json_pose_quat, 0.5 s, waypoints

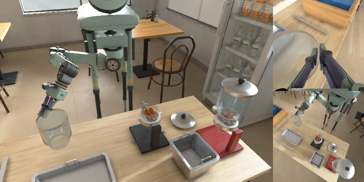R 629 -395 942, 43 -58 -69, -79 -61 2, 5. Camera 1397 -135 1554, -80 20 -57, 24 97 1
{"arm": {"position": [0.629, -0.395, 0.942], "rotation": [0.182, 0.826, -0.401, 0.352], "gripper": 0.005}}

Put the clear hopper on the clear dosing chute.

{"arm": {"position": [0.670, -0.277, 1.059], "rotation": [0.106, 0.887, -0.230, 0.386], "gripper": 0.000}}
